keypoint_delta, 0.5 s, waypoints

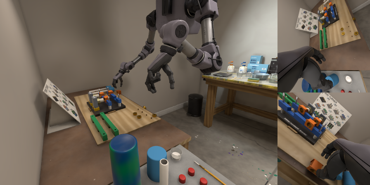R -229 370 1314, 0 100 0, -83 0 -57, 43, tips 15 18 124, 23 75 126, 5 76 125, -11 40 66, -27 38 59. L 90 168 535, 16 93 -34, 87 -30 -40, 65, tips 15 -7 125, 24 -86 125, 5 -87 125, -11 -40 66, -27 -37 60. Base. Camera 466, -2 32 95, 100 5 0

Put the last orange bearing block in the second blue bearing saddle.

R498519499500500499505501506t500502500i500497500m500499500r500500499l500500500 L500500500504499498497502502t500500500i500500500m500499500r500500499l500500500 B500500500
